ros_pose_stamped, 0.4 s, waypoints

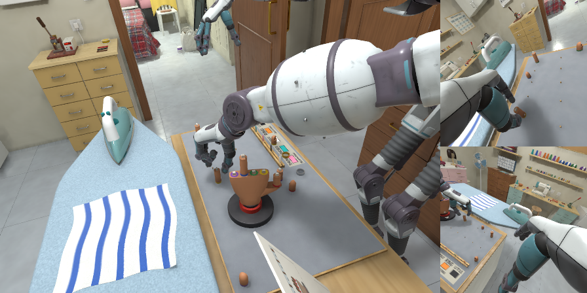R 662 -364 267, -6 25 -97, 97 24 0, 119, tips 21 -14 152, 30 130 154, 6 130 154. L 798 78 75, 2 -2 -100, -70 71 -3, 19, tips 21 -30 153, 22 -85 155, 9 -54 92. Camera 872 661 573, -13 -79 -60, -97 22 -10
right_pose: {position: {x: 0.6618, y: -0.3642, z: 0.2671}, orientation: {x: -0.612, y: -0.780, z: -0.080, w: 0.103}}
right_gripper: {position: 0.1190}
right_thumb: {thumb_x: 0.0214, thumb_y: -0.0135, thumb_z: 0.1519}
right_index: {index_x: 0.0299, index_y: 0.1296, index_z: 0.1536}
right_middle: {middle_x: 0.0058, middle_y: 0.1302, middle_z: 0.1545}
left_pose: {position: {x: 0.7983, y: 0.0778, z: 0.0754}, orientation: {x: -0.380, y: 0.925, z: -0.012, w: 0.007}}
left_gripper: {position: 0.0188}
left_thumb: {thumb_x: 0.0213, thumb_y: -0.0304, thumb_z: 0.1530}
left_index: {index_x: 0.0225, index_y: -0.0852, index_z: 0.1549}
left_middle: {middle_x: 0.0087, middle_y: -0.0540, middle_z: 0.0924}

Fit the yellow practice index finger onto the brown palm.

right_pose: {position: {x: 0.6620, y: -0.3640, z: 0.2671}, orientation: {x: -0.612, y: -0.780, z: -0.080, w: 0.104}}
right_thumb: {thumb_x: 0.0213, thumb_y: -0.0134, thumb_z: 0.1520}
right_index: {index_x: 0.0300, index_y: 0.1295, index_z: 0.1536}
right_middle: {middle_x: 0.0057, middle_y: 0.1302, middle_z: 0.1545}
left_pose: {position: {x: 0.7984, y: 0.0786, z: 0.0569}, orientation: {x: -0.380, y: 0.925, z: -0.013, w: 0.006}}
left_gripper: {position: 0.0127}
left_thumb: {thumb_x: 0.0213, thumb_y: -0.0345, thumb_z: 0.1530}
left_index: {index_x: 0.0235, index_y: -0.0801, index_z: 0.1549}
left_middle: {middle_x: 0.0086, middle_y: -0.0544, middle_z: 0.0921}
